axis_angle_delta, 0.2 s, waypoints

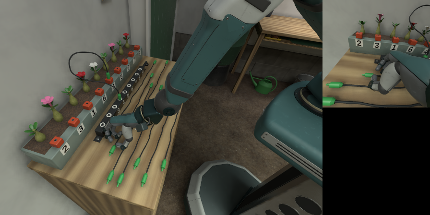R 404 502 859, -16 52 -84, 96 28 0, 7, tips 18 31 107, 18 63 108, 6 43 74. Base. Camera 112 580 1335, 50 -47 -72, -64 -77 6

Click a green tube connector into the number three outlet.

position: -0.1 0.0 -1.2; rotation: 0.61 0.14 0.78 0.1; gripper: 0.7; thumb: 0.0 0.0 0.0; index: 0.0 0.0 0.0; middle: 0.0 0.1 0.1
base: 0.0 0.0 0.0
